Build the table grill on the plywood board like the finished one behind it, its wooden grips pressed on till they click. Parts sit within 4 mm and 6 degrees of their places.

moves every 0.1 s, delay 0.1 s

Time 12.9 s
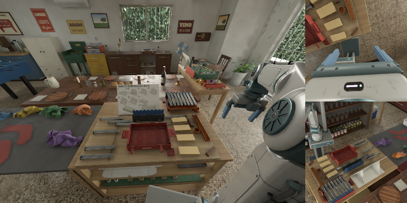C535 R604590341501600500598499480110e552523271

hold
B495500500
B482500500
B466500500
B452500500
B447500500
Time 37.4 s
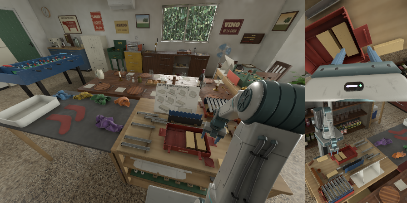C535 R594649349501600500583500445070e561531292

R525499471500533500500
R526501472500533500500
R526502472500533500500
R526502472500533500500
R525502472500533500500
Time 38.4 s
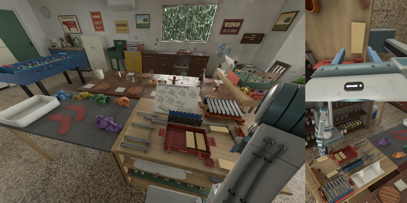C535 R620652319500600500481500402070e566531287

R501513499500504499500
R500505500
hold
hold
R499512501
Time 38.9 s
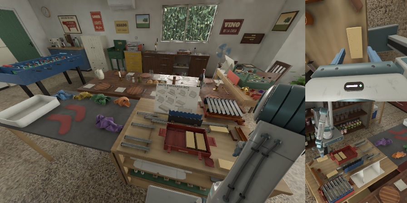C535 R621657318501600500471500404070e569533290

R498524502501499501500
R498530502
R499527501
R499521500
R500514500
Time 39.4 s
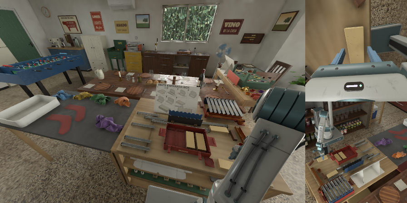C535 R621669318500600501472501404070e575537295

R500507500
R500502500
hold
R500500500500499500471
hold
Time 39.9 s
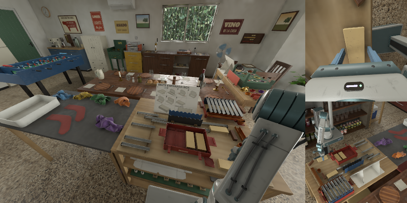C535 R621672318500600501472501404065e578539297

hold
hold
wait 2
R500488500
R499475501500498500500
R494460504500493500500e477480478
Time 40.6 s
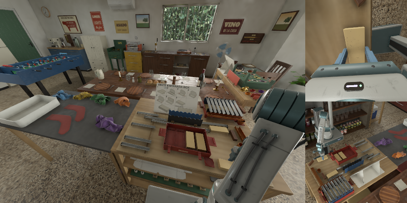C535 R620669318500600501473501404055e577538296

R487451507500488500500
R477452514500482500500
R467459519500477500500
R459472524500475500500
R454482526500475500500
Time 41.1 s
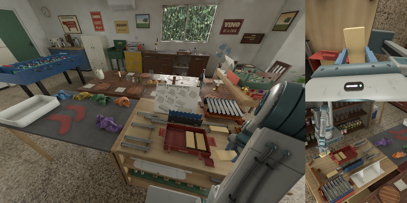C535 R610647325500600501503501400055e562529284

R451492528500475500500
R450498529500475500500
R450501529500475500500
R450502528500475500500
R450502528500475501500
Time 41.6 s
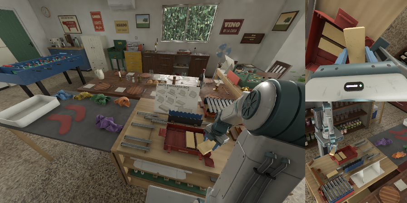C535 R584645340500600500546500411055e554526283

R450502529500475501500
R450501529500475500500
R450502528501475500500
R450503528501475501500
R451504528500475501500
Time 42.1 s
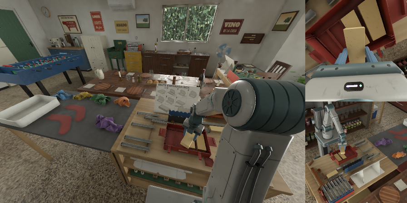C535 R558646355500600501581500441055e549528290

R451507528500476500500
R453511526500478500500
R465519520500484500500
R479526512501490501500
R491526505501495501500
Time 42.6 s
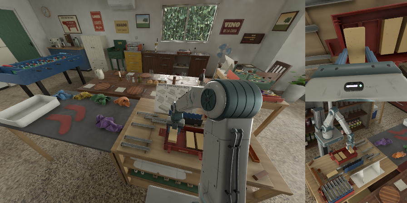C535 R536654368500600500597500474055e544534303

R498521501500497500500
R500511500
R501503499500500500500
hold
hold
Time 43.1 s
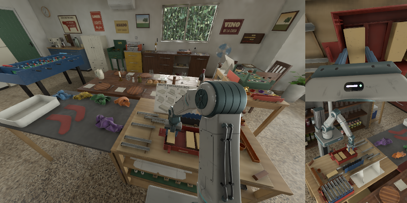C535 R535661369500600500598500478055e544538310

R500499500
R500501502
R501502503500501499500
R501503503
R500504501
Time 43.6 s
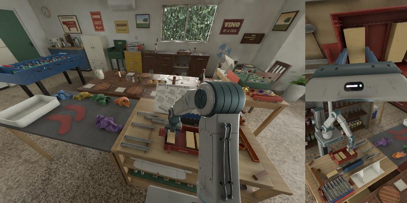C535 R535662370500600500597500477055e543539310

R500504500
R501504499
hold
R500500499
hold
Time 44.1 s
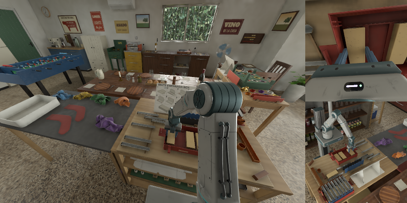C535 R535664370500600500597500477055e543540312

hold
R500500500500500500510
R500500500500500500505
hold
R500500500
R501497500
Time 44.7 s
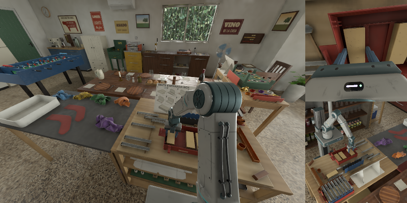C535 R535664370500600500597500477060e543540312

R501491500
R500485500
R500480500
R509476502500503500500
R524473505500507500500
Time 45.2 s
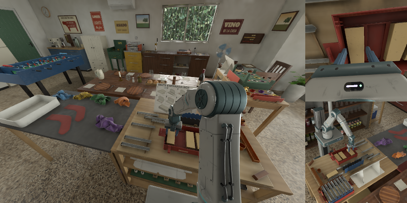C535 R535659370500600500597500477060e543538309

R540477508500513500503
R550486510500519500500
R555495511500524500500
R555500512500526500500
R555502511500526500500
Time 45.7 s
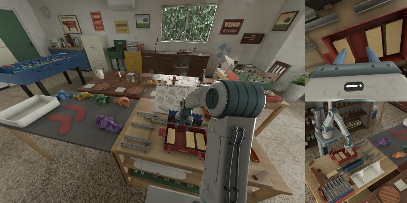C535 R555650374500600501588500452063e549536305

R555503511500526500500
R556503511500526499500
R556504511500526499500
R555504512500526500500
R556504511500526500500e523518515
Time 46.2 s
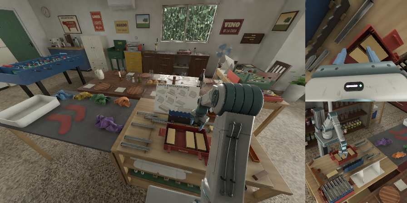C535 R584651379501600500556500417063e558542312

R556504511500526499500e524519515
R556504511500526499500e523522516
R555504512500526500500
R555504511500526500500
R553504510500523499500
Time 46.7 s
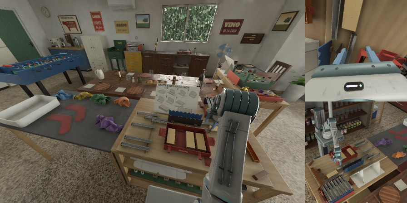C535 R613653385501600499512499401063e570553320

R548505509501518499500
R538507508501512500500
R527510505500507500500
R515509503
R506505502
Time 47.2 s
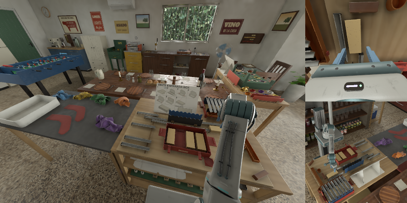C535 R635656389500600499483499401063e582567326

hold
hold
hold
hold
R500511500501500500500
R500522499
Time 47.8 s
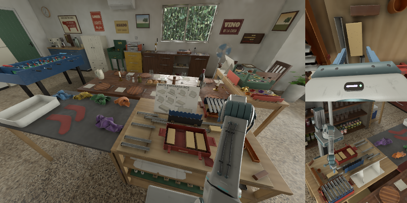C535 R637657389501600499483499401063e583568327

R500527499501500500500
R501523500
R500517500
R500511500
R500507500
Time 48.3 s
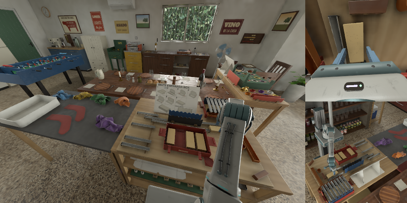C535 R637668389501600500483501401063e584572329

R500506500
R500504500
hold
hold
R500500500501501500478
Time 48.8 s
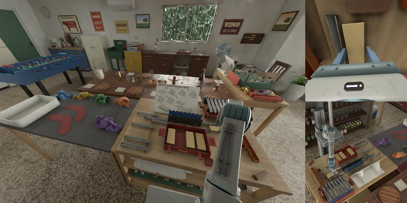C535 R637671389501600501483501401063e585574329

hold
R500500499500500500500
hold
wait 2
R499488500500499500500
R498475499500497500500
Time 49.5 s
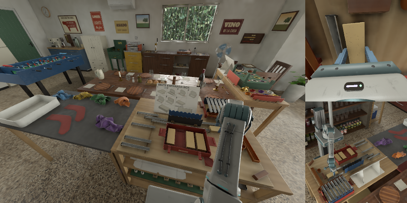C535 R637671389501600501483502402055e585573329

R493458498500492500500
R485449495500487500500
R473450493500481500500
R462459489500476500500
R453472485500474500500
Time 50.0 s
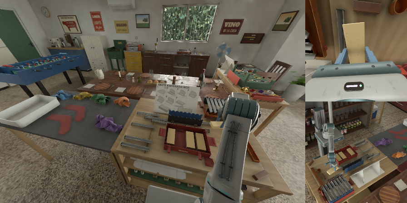C535 R631652387501600502500502400055e579560323

R448482483500474500500
R445492482500474500500
R444498483500474500500
R444501482500474500500
R445501482500474500500
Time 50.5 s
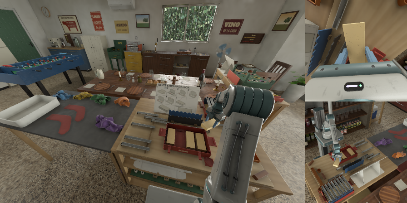C535 R604644379500600502546502411055e566543311

R444502482500474500500
R444502482499474500500
R444503482499475500500
R445504482500475500500
R445507482500475501500
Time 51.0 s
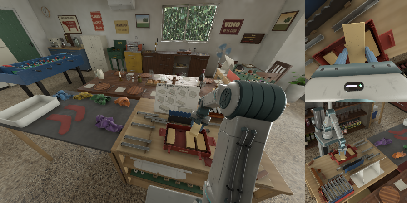C535 R575646370500600501581501442055e556535302

R448510483500476501500
R460519488500482500500
R475526492500488500500
R489527496500494500500
R497521498500497500500
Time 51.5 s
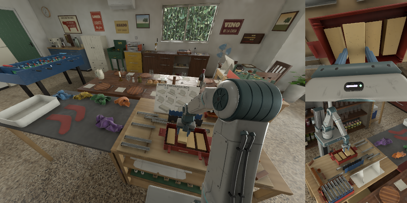C535 R553654364499600501597501475055e550533301

R500511499
R500503500
hold
hold
R500500500
R500502501
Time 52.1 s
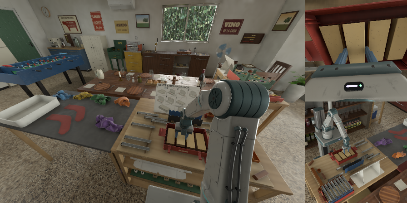C535 R551661363499600501597501477055e551536305

R500504501500500499500
R500503501
R500503500
R501502499
R501503499
